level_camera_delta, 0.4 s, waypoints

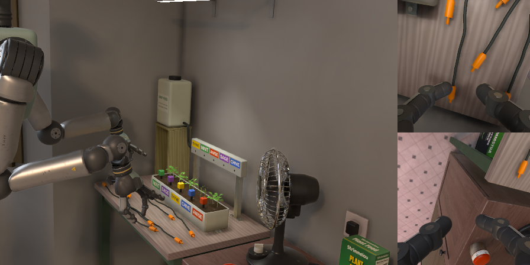R -162 587 1359, 31 95 7, 56 -24 80, 25, tips 0 -23 145, 23 98 133, 0 21 146, -23 98 133. L -313 628 2035, 22 97 8, -78 23 -58, 26, tips 0 23 145, 23 -102 129, 0 -21 147, -23 -102 129. Base. Camera 751, 1 22 97, 100 -5 0

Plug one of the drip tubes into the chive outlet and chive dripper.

R500500500500500500501t500500500i500505495m500500500r500505495 L485500474500501500499t500500501i500500500m500500500r500500500 B528510504
